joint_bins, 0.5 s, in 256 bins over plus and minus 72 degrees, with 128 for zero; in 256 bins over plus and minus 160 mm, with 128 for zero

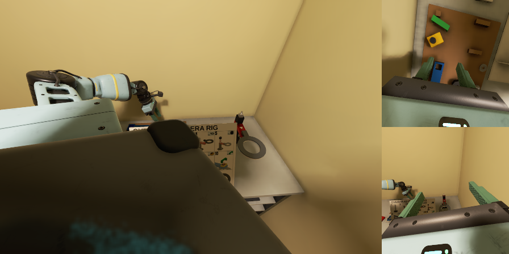R joints 87 33 -22 137 -111 69 22, 379 -63 1371, 52 85 -7, 84 -50 20, 110. L joints 98 108 -104 86 -67 58 -62, 269 683 907, 27 -17 -95, -51 -86 0, 56. Torso joints 474. Base. Head 57 43. Camera 112 70 1399, 39 61 -69, 84 -54 0

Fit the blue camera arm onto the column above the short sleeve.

128 128 128 128 128 128 128 255 134 130 116 111 138 131 105 130 128 128 128 128 128 128
